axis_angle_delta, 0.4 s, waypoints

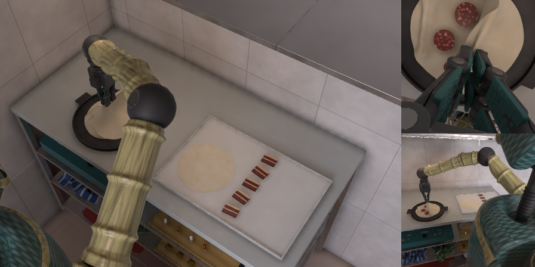R 734 311 122, -1 -1 -100, 2 -100 0, 4. Camera -17 -600 1340, 51 35 -78, 55 -83 -1

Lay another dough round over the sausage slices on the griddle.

position: -0.1 6.1 -5.9; rotation: 0.51 -0.86 -0.04 0.5; gripper: 0.6
